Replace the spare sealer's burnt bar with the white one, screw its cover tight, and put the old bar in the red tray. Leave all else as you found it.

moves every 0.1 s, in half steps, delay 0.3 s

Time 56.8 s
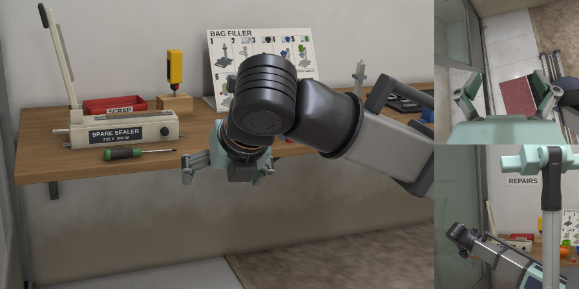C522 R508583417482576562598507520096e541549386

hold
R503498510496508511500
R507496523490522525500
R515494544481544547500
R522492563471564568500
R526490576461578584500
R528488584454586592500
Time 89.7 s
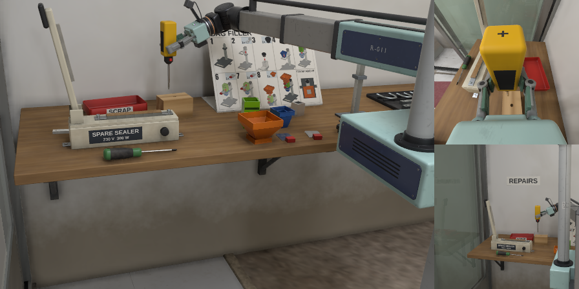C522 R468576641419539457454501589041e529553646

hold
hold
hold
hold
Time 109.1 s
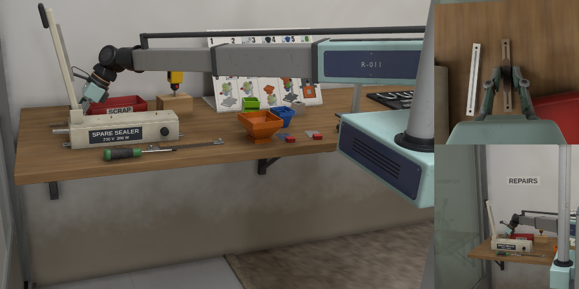C522 R395630616446582482468500595034e447581614

R500492500
R500466500
R504440494
R510430466500508500500
R520440432502516499500
R524464408500522500500
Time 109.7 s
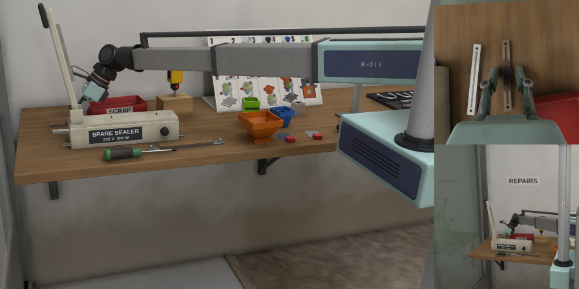C522 R395629616446582482468500595034e447579614

R525484405500522500500
R517494436
R508498467
hold
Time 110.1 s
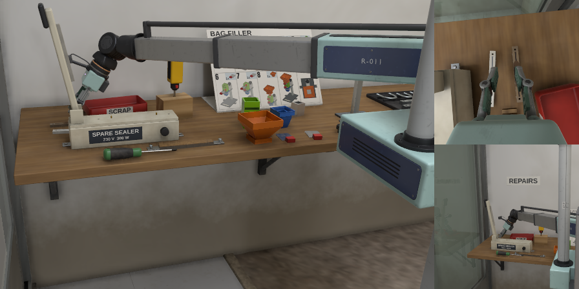C522 R398619607445582486475500597034e451570603

hold
R498520501499500503500
R499540503499498507500
R500554504497498508500
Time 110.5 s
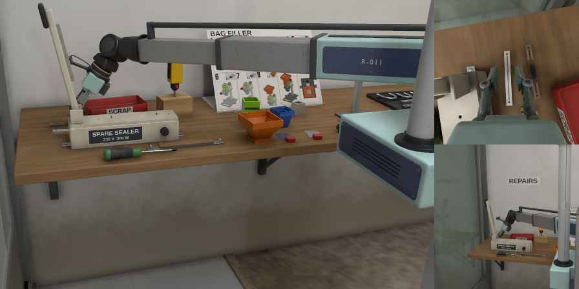C522 R400618599444582489482500598034e454569594

R499554503499498507500
R499546503
R500538500
R500526500
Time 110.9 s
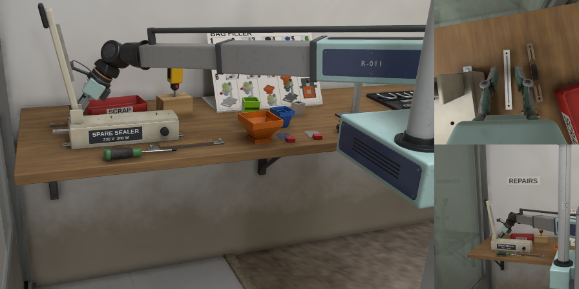C522 R400623600442580488481500598034e455575595

hold
hold
hold
R500500500498500501478
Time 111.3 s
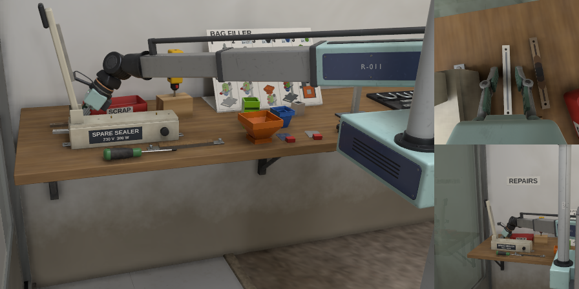C522 R400630600440579488480500598034e456581595

hold
hold
hold
hold
hold
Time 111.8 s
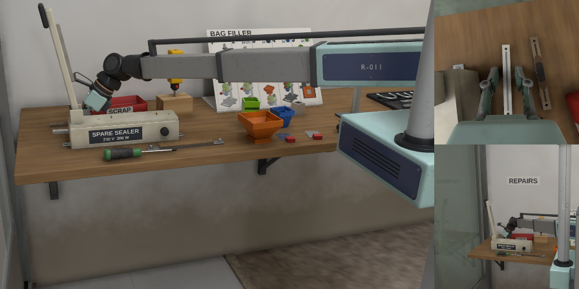C522 R400630600440579488480500598028e456582595

R500496500
R500470500
R500440500
R500412500
R505400502
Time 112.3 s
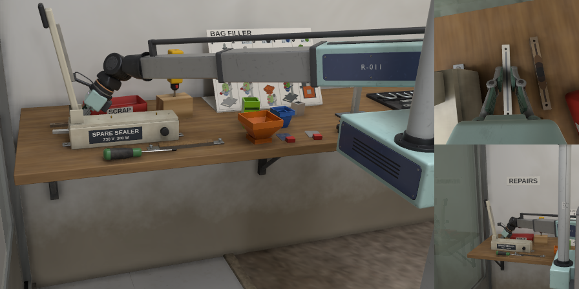C522 R400630600440579488480501598015e456582595

R523398506500498500500
R549406509500496500500
R584436508500494500500
R613468503500492500500
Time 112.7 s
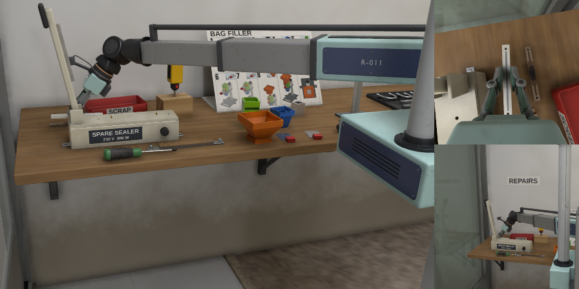C522 R400616600440579488480500598015e456571595

R629490490500490500500
R633498477500488500500
R631500458500488500500
R623502446500490500500
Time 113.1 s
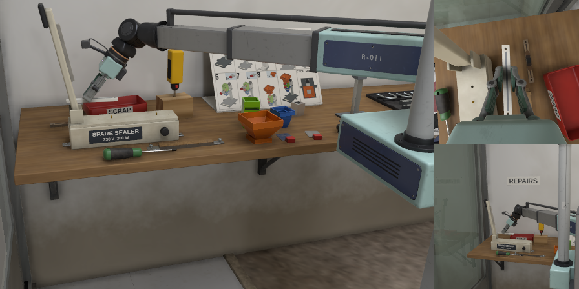C522 R415606601440579486477500597015e467560597

R602504441500490500500
R578508442
R546514462
R522518480500498500500
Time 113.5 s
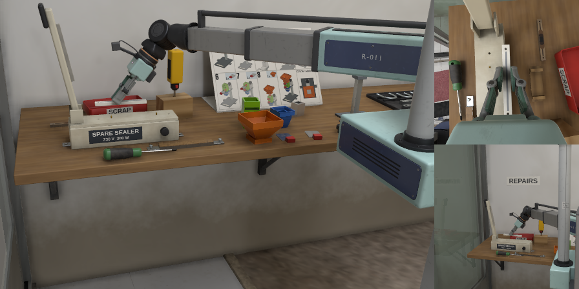C522 R436606594441579482471500596015e489560593

R506516495
hold
hold
hold
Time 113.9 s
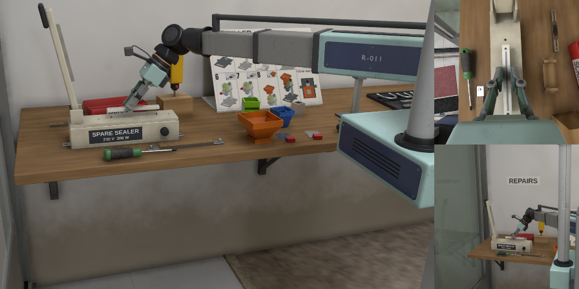C522 R444608588442579481468500595015e499561586

R502502499
R503506501498502501500
R503510501
R503512501
R500512500501500502500
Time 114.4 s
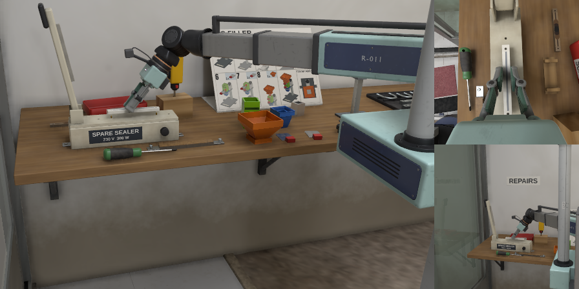C522 R445609588442579480468500595015e499562586

R500512500
R500512500
R500510500
hold
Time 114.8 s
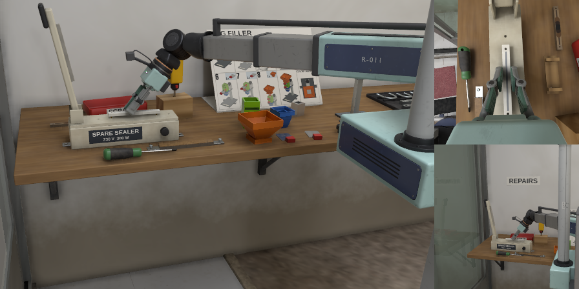C522 R445611588441578480469500595015e500564586

hold
hold
hold
hold
R500502500
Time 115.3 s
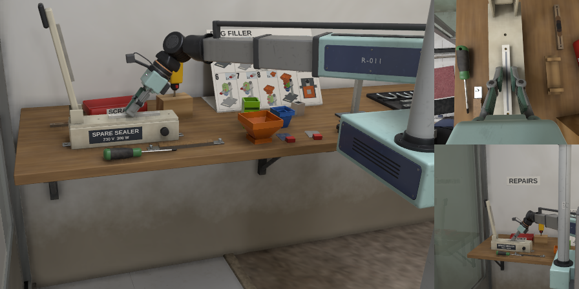C522 R445612588441578481469500595015e500566586

hold
hold
R500502500500500500531
hold
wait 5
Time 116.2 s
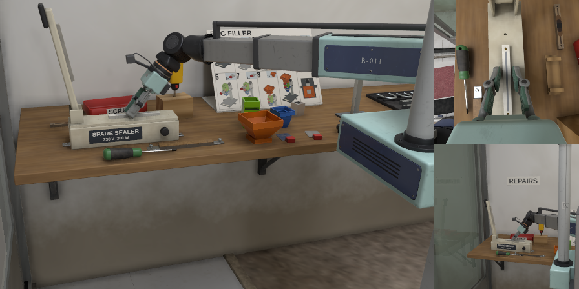C522 R445613588441578481469500595035e500566586

hold
R504486500
R513462498
R536452491501500497500
R571462481502500495500
R600482473501500493500
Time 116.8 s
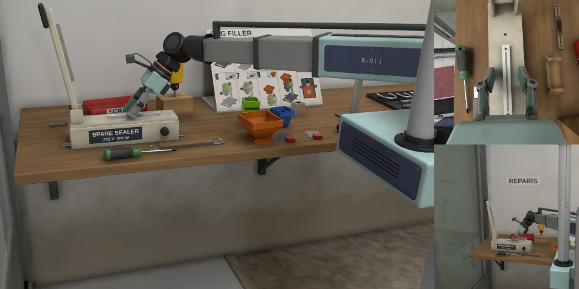C522 R445612588441578481469500595046e500566586

R619494470503498492500
R624498470503498492500
R625500468503498492500
R618510469503500492500
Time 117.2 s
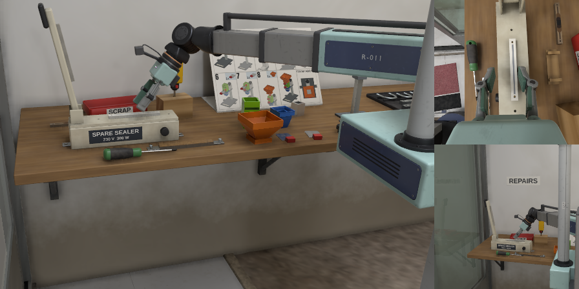C522 R455606586443580481469500595046e508559583

R607526472501500493500
R581546478502500495500
R545560487
R520558495
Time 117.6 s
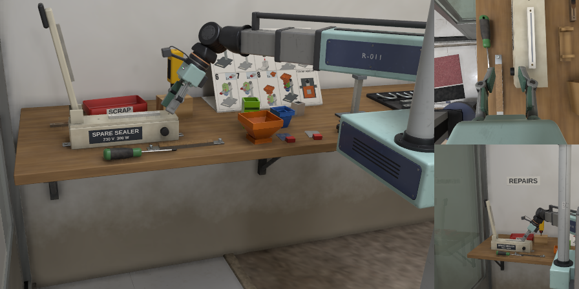C522 R476606581446582482468500595046e527558576

R504536500
hold
hold
hold
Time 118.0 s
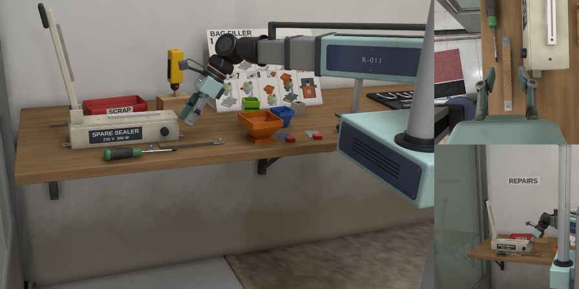C522 R486615578448584483468500595046e536565573

R500522500499500498500
R500544500
R498560501
R498560501
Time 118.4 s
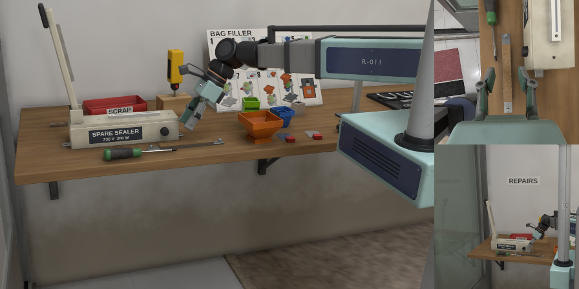C522 R486617578448584483468500595046e536566573

R500552500
R500544500
R500528500
hold
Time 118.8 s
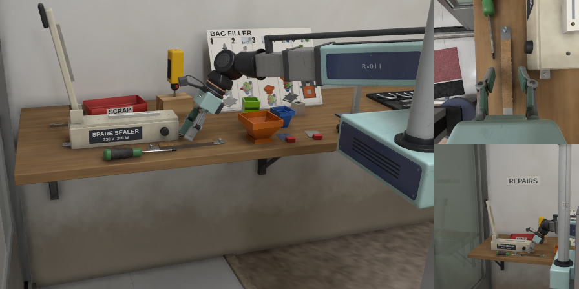C522 R486626578449584482468500595046e535573574

hold
hold
R500500500500500500470
hold
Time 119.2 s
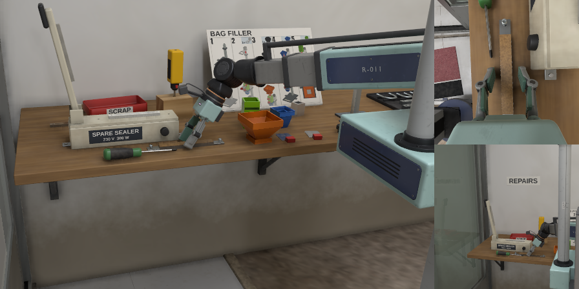C522 R486631578449584482468500595046e535578574

hold
hold
hold
hold
R500494500500500500493
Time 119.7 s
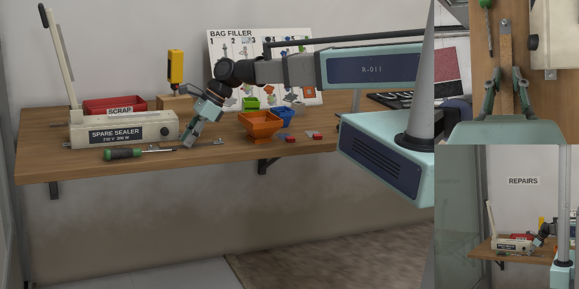C522 R486631578449584482468500595023e535578574

R500472500500500500504
R500444500
R502416499
R500400500
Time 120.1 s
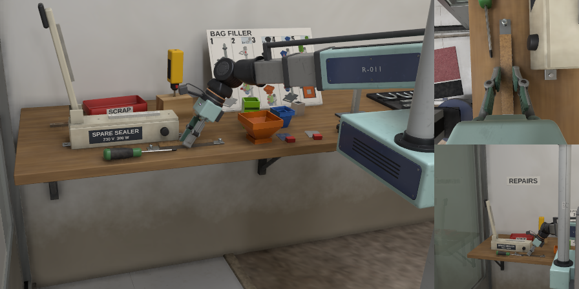C522 R486631578449584482468500595023e535578574

R488394503
R470398508
R435426518
R404458527
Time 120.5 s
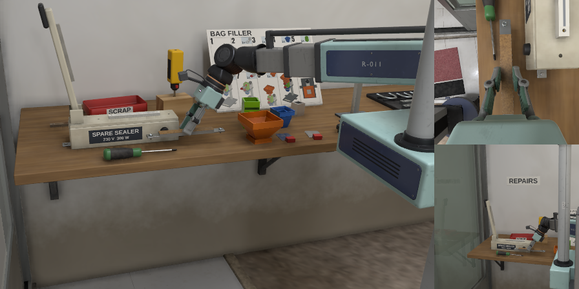C522 R486619578449584482468500595023e535568573

R379486535
R371498537
R372500538
R379502535
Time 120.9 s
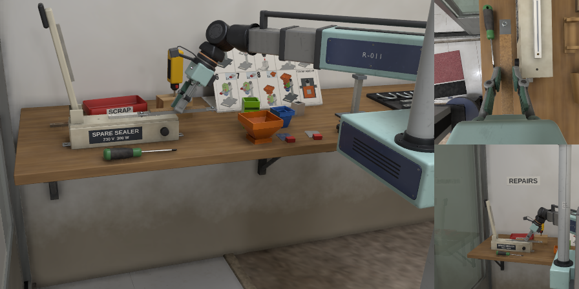C522 R477605580449584482468500595023e527556576

R404508527
R435518518
R467522510
R487520504
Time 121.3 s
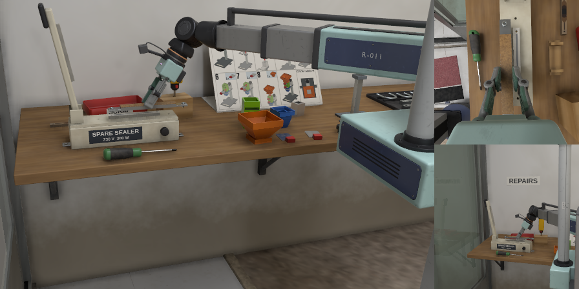C522 R456605587449584482468501595023e506556583

R496514502
R500506500
hold
hold
